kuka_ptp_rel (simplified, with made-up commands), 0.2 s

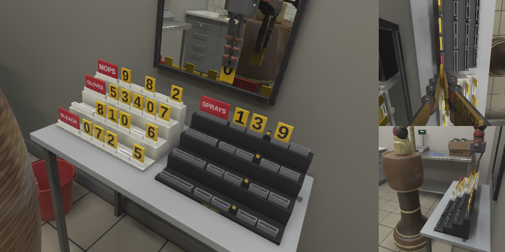R joints -1 36 23 67 1 54 -105, 741 24 1092, 0 2 -100, -96 -26 -1, 5. Torso joints 389. Base. Camera 131 -399 1272, 65 58 -49, 71 -69 13

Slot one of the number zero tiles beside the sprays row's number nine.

PTP_REL {A1 3.51, A2 2.20, A3 -1.09, A4 -2.55, A5 -0.13, A6 1.61, A7 -3.44}
GRIP(0.0)
